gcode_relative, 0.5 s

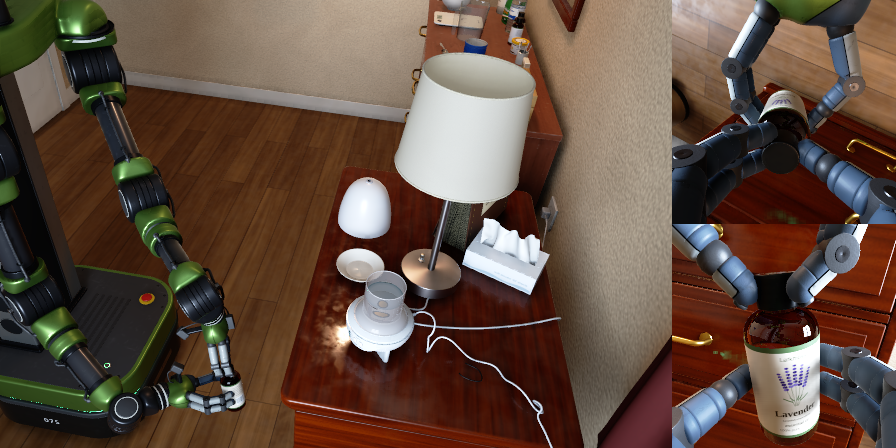R 574 -277 471, 98 17 9, 14 -95 28, 40, tips 0 -28 144, 12 29 146, -12 29 146. L 563 -260 533, 25 -25 -93, -22 93 -31, 15, tips 0 17 144, 12 -13 145, -12 -18 146. Camera 865 -999 1596, -8 78 -62, 98 16 7

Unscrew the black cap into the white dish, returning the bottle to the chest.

T1 G91 G1 X0.0 Y0.0 Z0.0 A0.0 B0.0 C0.0 S25.1
T2 G91 G1 X2.5 Y-1.1 Z0.9 A-6.1 B18.3 C54.8 S0.4
